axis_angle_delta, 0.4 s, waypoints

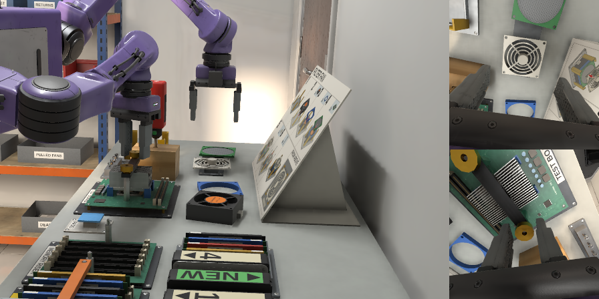R 352 72 92, 0 0 -100, -99 15 0, 35. L 454 314 136, 0 0 -100, 97 26 0, 94. Base. Camera 869 -1080 415, -26 94 -24, 96 28 4

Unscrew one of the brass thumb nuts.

right position: 0.0 0.0 0.0; rotation: -0.01 0.00 1.00 18.0; gripper: 1.5
left position: 0.0 0.0 0.0
base: 0.0 0.0 0.0
